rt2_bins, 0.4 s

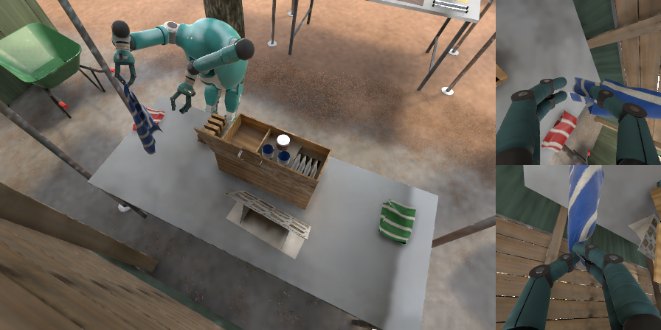R 641 -73 527, 63 23 -74, -50 85 -16, 0, tips 0 -4 145, 12 0 145, -12 3 147. L 539 83 318, 74 -16 -65, 53 -46 72, 34, tips 0 26 145, 12 -25 147, -12 -25 146. Base. Camera 1235 861 1382, -43 -23 -87, -42 91 -3

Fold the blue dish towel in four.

0 123 126 128 112 125 183 255 128 128 128 128 128 128 128 128 128 128 128 128 128 128 128 187 128 128 128 128 128 128 128 128 128 128 128 128
